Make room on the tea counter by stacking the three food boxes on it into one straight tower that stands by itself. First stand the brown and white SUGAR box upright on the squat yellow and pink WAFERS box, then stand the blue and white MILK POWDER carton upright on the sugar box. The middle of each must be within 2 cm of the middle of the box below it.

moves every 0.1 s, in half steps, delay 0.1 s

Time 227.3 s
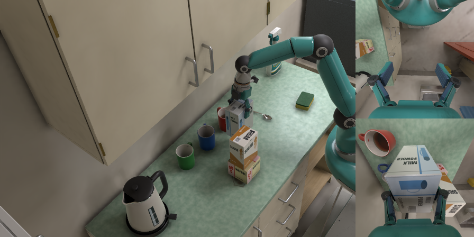C545 R530817561488599488575501434068e606743563 L628760468500600500575500434096e690738465

R590466454
R584462446
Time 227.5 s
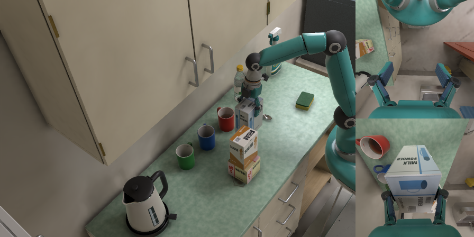C545 R540813558488599488575501433068e617739562 L628760468500600500575500434096e690738465

R578454440
R569444435
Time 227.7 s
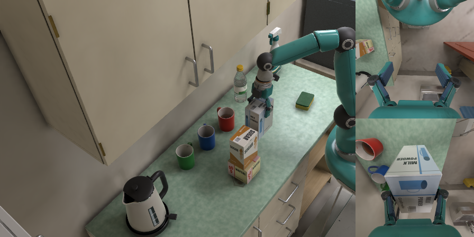C545 R549809552488599488575501433068e627738563 L628760468500600500575500434096e690738465

R557436433
R542430432497498500500
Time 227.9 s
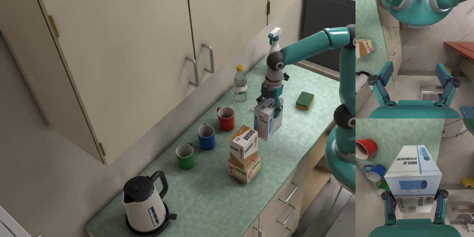C545 R557803545488599489575501433068e634738566 L628760468500600500575500434096e690738465

R526424431
R497420432
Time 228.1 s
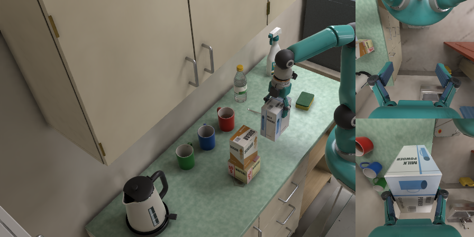C545 R562796537488599488575501434068e636740571 L628760468500600500575500434096e690738465

R468422439
R437436455
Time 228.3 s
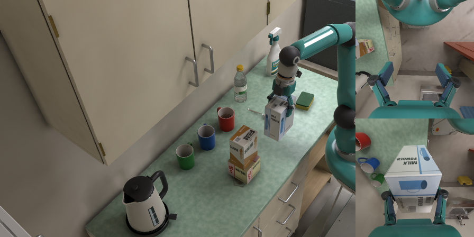C545 R563787530488599488575501434068e631741573 L628760469500600500575500434096e690738465

R415454468
R402472485
